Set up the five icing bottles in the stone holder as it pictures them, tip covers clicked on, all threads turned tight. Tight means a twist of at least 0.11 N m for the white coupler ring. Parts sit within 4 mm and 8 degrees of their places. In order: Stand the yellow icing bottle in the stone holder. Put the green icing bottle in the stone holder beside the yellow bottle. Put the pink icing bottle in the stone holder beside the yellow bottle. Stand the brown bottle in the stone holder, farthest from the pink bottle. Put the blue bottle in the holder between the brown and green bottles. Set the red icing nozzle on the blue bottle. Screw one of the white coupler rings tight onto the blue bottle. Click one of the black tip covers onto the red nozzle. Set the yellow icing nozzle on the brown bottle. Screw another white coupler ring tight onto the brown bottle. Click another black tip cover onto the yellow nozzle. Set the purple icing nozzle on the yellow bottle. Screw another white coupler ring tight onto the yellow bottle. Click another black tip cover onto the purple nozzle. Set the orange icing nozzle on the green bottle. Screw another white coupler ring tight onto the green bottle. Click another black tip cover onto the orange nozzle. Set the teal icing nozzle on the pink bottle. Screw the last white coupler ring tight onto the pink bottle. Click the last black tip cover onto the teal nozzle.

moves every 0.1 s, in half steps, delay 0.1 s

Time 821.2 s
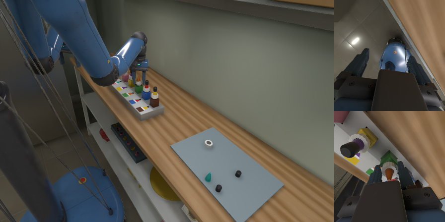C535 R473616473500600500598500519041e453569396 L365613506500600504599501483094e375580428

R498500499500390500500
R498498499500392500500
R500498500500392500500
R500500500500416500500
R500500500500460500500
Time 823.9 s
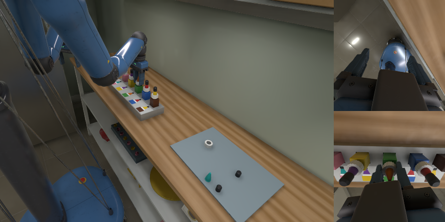C535 R473616473500600500570500428033e453569396 L365613506500600504599501483094e375580428

R501504498500610500500
R501504498500610500500
R501504498500610500500
R501504498500608500500
R501504498500608500500
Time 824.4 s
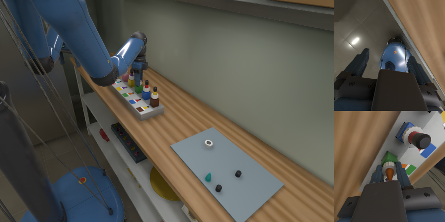C535 R473616473500600500473500404033e453569396 L365613506500600504599501483094e375580428

R501504498500610500500
R501504498500610500500
R501506498500610500500
R501506498500610500500
R501506498500584500500
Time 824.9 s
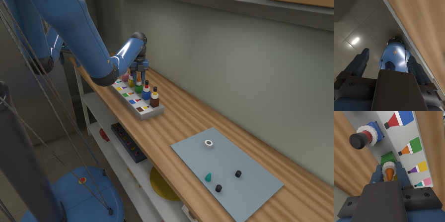C535 R473616473500600500403500475033e453569396 L365613506500600504599501483094e375580428

R501506498500540500500
hold
hold
R501504498500500500510
R501504498500500500508
hold
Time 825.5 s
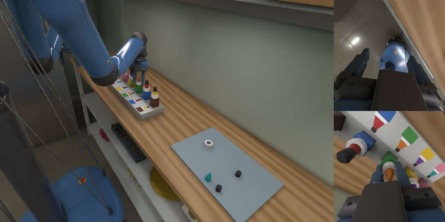C535 R473616473500600500400500503033e453569396 L365613506500600504599501483094e375580428

hold
R499500502500492500500
R499500502500454500500
R500498500500414500500
R500498500500398500500
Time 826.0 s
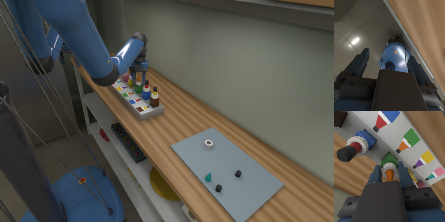C535 R473617473500600500401500488041e453569396 L365613506500600504599501483094e375580428

R500498500500394500500
R500500500500394500500
R500500500500394500500
R500498500500394500500
R500498500500394500500
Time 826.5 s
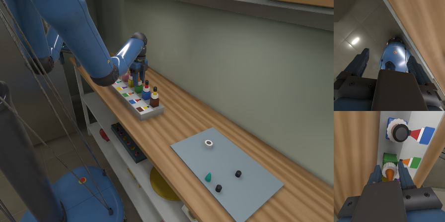C535 R473617473500600500456500410041e453569396 L365613506500600504599501483094e375580428

R500500500500394500500
R500500500500394500500
R498498499500394500500
R499498497500396500500
R501500498500394500500
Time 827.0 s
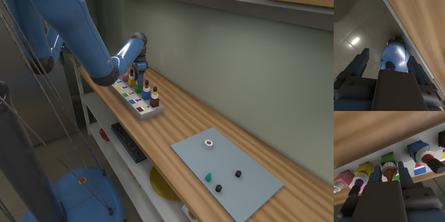C535 R473616473500600500553500415041e453569396 L365613506500600504599501483094e375580428

R500500500500394500500
R500498500500394500500
R500498500500394500500
R500500500500396500500
R500500500500394500500
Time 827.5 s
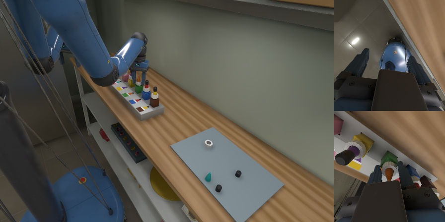C535 R473616473500600500600500499041e453569396 L365613506500600504599501483094e375580428

R500498500501394498500
R500498500501394498500
R498500499500394500500
R500500500500402500500
R500500500500440500500
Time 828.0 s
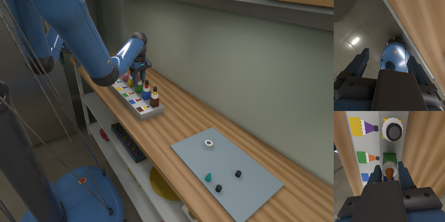C535 R473616473500600500554500584041e453569396 L365613506500600504599501483094e375580428

R500500500500478500500
hold
hold
R500498500500502500488
hold
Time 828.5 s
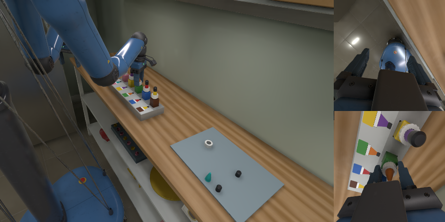C535 R473616473500600500529500596041e453569396 L365613506500600504599501483094e375580428

hold
hold
R501500498500500500494
hold
R500500500500508500500
R500500500498544499500
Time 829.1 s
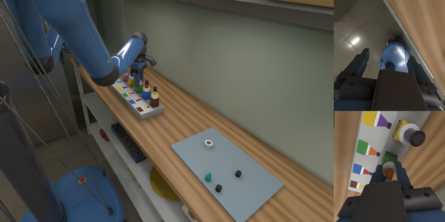C535 R473616473500600500529500596033e453569396 L365613506500600504599501483094e375580428

R500500500498584499500
R501502498500602500500
R501502498500606500500
R501502498500606500500
R501502498500606500500
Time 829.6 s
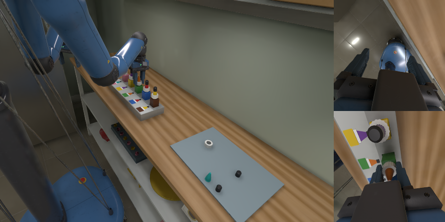C535 R473616473500600500586500551033e453569396 L365613506500600504599501483094e375580428

R500502500500606500500
R500502500500606500500
R501502498500606500500
R501502498500606500500
R500502500499606502500
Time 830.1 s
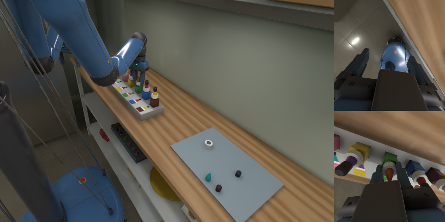C535 R473616473500600500589500454033e453569396 L365613506500600504599501483094e375580428

R500502500499606502500
R501502498500604500500
R501502498500606500500
R501502498500606500500
R501502498500606500500
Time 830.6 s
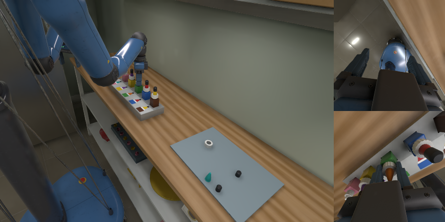C535 R473616473500600500509500400033e453569396 L365613506500600504599501483094e375580428

R501502498500606500500
R500502500500606500500
R500502500500606500500
R501504498500606500500
R501504498500606500500
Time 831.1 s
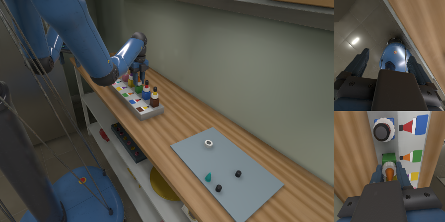C535 R473617473500600500420500439033e453569396 L365613506500600504599501483094e375580428

R501502498500600500500
R500502500500564500500
R500502500500524500500
hold
hold
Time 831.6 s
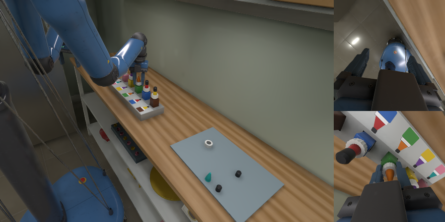C535 R473617473500600500400500502033e453569396 L365613505500600504599501483094e375580428

R500500500500502500511
hold
hold
hold
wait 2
R499484502
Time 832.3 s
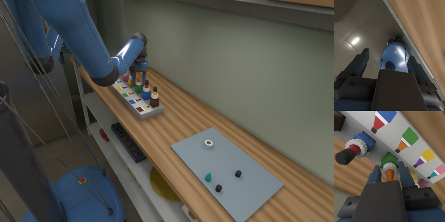C535 R473617473500600500400500502044e453569396 L365613506500600504599501483094e375580428

R499454502503500499500
R505432496508498497500
R514426487511496497500
R533440467511490497500
R553468444510484494500
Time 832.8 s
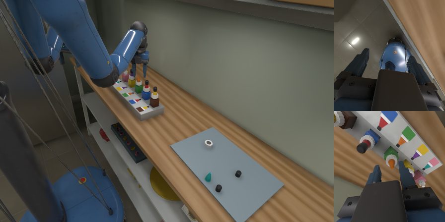C535 R475602471502600506400502500044e453570395 L365613506500600504599501483094e375580428

R568490425508482493500
R575498420506482492500
R576500418502482492500
R573500419500482491500
R573502419497482492500
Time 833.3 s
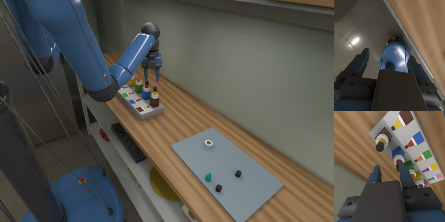C535 R494600450507599513402509483044e456575380 L365613505500600504599501483094e375580428

R573504419497482492500
R574508417495482493500
R573514416491482495500
R572518418490482497500
R572522418488482501500
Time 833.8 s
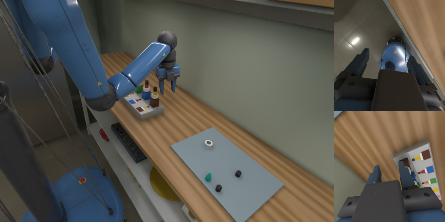C535 R514602427510599511407513466044e457578370 L365613506500600504599501483094e375580428

R570524417489482503500
R569524419488482505500
R569526419490482506500
R569526419491482509500
R569524419492482507500
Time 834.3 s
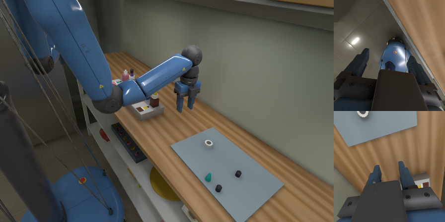C535 R534609405504600503414505449044e464577367 L365613506500600504599501483094e375580428

R571524419495480504500
R571524419496480503500
R571524419498482499500
R571524419501482498500
R571524419500482500500
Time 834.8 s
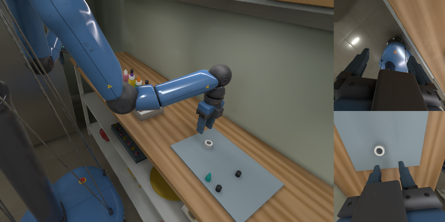C535 R553616382500600500424500434044e476573363 L365613506500600504599501483094e375580428

R570524421498482499500
R572524422498480499500
R573524420499480497500
R573524420499482497500
R564520429498484499500
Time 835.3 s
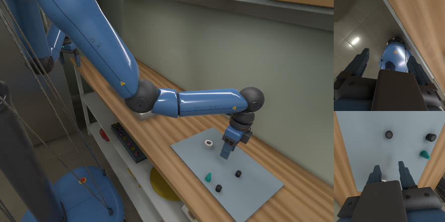C535 R573623360500600500438500422044e491566357 L365613506500600504599501483094e375580428

R551514445500486500500
R534510466501492498500
R514504487
hold
hold
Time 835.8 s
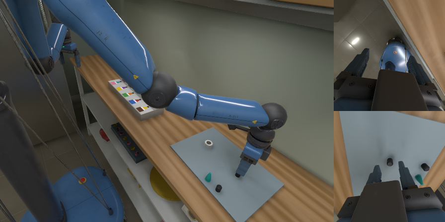C535 R582626349500600501444500417044e503557351 L365613505500600504599501483094e375580428

hold
hold
hold
R501500503
hold
